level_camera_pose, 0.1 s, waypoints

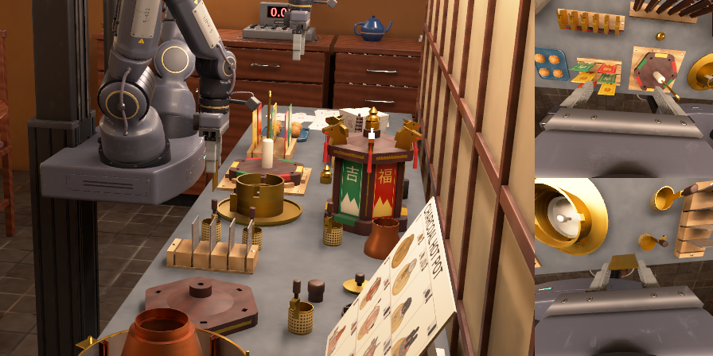R -103 497 1776, 0 100 -1, -13 -1 -99, 49. L 100 320 2341, 0 100 0, -13 0 -99, 110. Base. Camera 651, 1 28 96, 100 -4 0
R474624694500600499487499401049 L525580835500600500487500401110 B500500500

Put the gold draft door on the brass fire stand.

R482622717501600500486501401042 B500501500
